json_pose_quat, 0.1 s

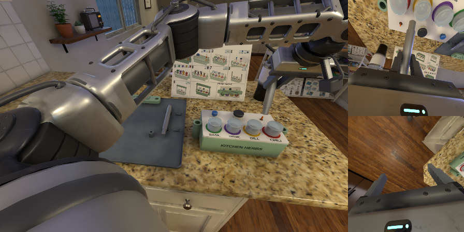R 380 -319 340, 0 0 -100, 0 100 0, 110. L 583 126 243, 40 34 -85, -64 77 0, 22. Base. Head 46 40. Camera 99 61 437, 53 55 -64, 72 -69 0
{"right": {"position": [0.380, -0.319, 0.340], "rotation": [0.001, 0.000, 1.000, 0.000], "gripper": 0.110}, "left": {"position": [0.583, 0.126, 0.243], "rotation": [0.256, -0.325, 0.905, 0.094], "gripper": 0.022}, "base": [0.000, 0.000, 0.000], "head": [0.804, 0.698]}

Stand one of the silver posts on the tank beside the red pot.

{"left": {"position": [0.601, 0.094, 0.243], "rotation": [0.333, -0.317, 0.880, 0.118], "gripper": 0.011}}
